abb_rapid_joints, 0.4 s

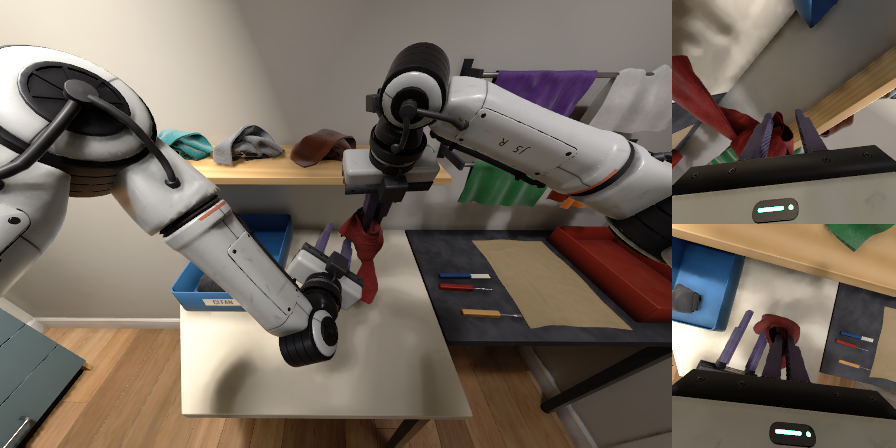R joints 94 24 -72 100 -104 101 66, 516 -72 306, 37 3 -93, 9 -100 0, 8. L joints 113 -5 -140 117 -164 88 -67, 550 -5 237, 97 -16 -16, 22 81 54, 42. Torso joints 394. Base. Head 0 38. Camera 156 0 576, 79 0 -61, 0 -100 0
T_ROB_R: MoveAbsJ [94.1,24.4,-71.6,99.8,-103.7,101.4,66.3], vmax, fine, tool0;
T_ROB_R: g_MoveTo 7.9;
T_ROB_L: MoveAbsJ [113.4,-5.0,-139.9,117.3,-163.7,88.5,-66.8], vmax, fine, tool0;
T_ROB_L: g_MoveTo 42.5;
Set_torso [394.3];
Set_base [0.0,0.0,0.0];
Set_head [-0.1,37.8];

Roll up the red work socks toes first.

T_ROB_R: MoveAbsJ [94.1,24.4,-71.5,99.8,-103.7,101.4,66.4], vmax, fine, tool0;
T_ROB_R: g_MoveTo 7.1;
T_ROB_L: MoveAbsJ [113.4,-5.7,-140.7,114.1,-163.4,85.5,-66.7], vmax, fine, tool0;
T_ROB_L: g_MoveTo 43.0;
